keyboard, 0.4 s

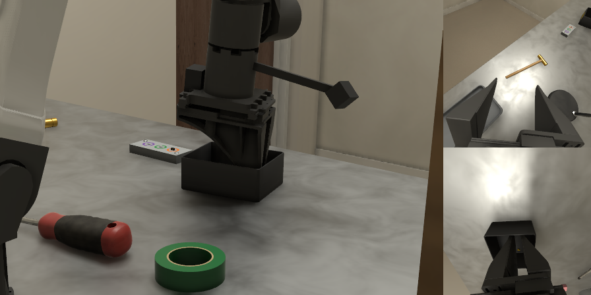R 45 265 813, -8 99 6, -30 3 -95, 13. L -417 173 1182, 76 65 6, -2 12 -99, 75. Camera 291, 0 28 96, 100 -2 0

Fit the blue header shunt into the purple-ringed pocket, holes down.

R> a1 f1 s2
